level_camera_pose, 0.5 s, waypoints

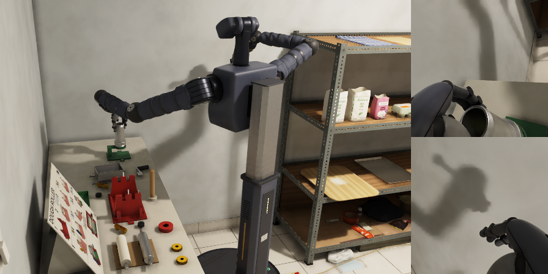R 209 514 2407, 0 100 0, -68 0 73, 96, tips 15 -12 123, 21 106 124, 4 106 125, -13 107 122, -28 104 102. L -439 791 2094, 0 100 0, -48 0 -88, 50, tips 16 -14 124, 24 -78 126, 7 -78 126, -10 -41 57, -22 -41 52. Base. Camera 961, 1 37 93, 100 -4 0
R552628852500600500432500573096t500500500i500500500m500500500r500500500l500500500 L390698773500600500452500412050t500500500i500500500m500500500r500500500l500500500 B500500500

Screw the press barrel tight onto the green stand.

R552628851 L390698773500600500529499404058t499503500i499494500m500495499r500500507l501502506
